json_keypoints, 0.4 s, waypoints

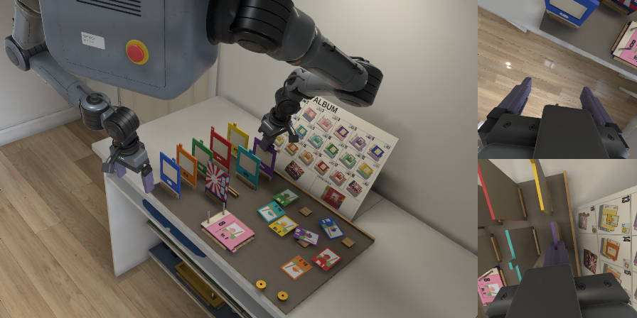R 470 -180 132, 12 25 -96, 91 -42 0, 3. L 93 84 165, 17 -3 -99, -22 -98 0, 94. Base. Camera -803 -502 1053, 76 24 -60, 36 -93 8
{"right": {"points": [455.7, -210.7, 247.1, 459.4, -175.3, 131.9, 480.5, -185.2, 131.9]}, "left": {"points": [72.5, 88.4, 283.2, 80.4, 28.7, 164.7, 105.2, 140.0, 165.2]}, "base": [0.0, 0.0, 0.000]}

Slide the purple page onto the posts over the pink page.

{"right": {"points": [451.4, -215.2, 401.0, 455.9, -177.6, 286.7, 473.7, -186.6, 286.2]}, "left": {"points": [72.5, 88.7, 283.1, 80.4, 29.0, 164.7, 105.2, 140.3, 165.1]}, "base": [0.0, 0.2, 0.000]}
